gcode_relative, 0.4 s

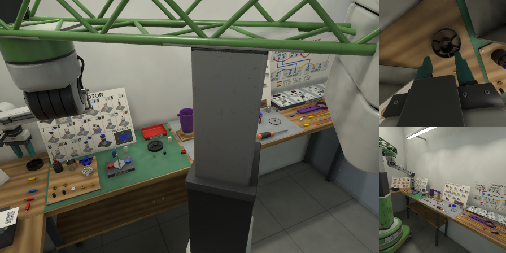R 868 -202 80, 0 -1 -100, -94 -35 0, 46. Base. Camera -141 420 793, 25 -80 -55, -96 -28 -3

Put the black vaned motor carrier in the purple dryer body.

G91 G1 X-0.1 Y0.4 Z-11.9 A0.5 B0.3 C0.1 S46.3
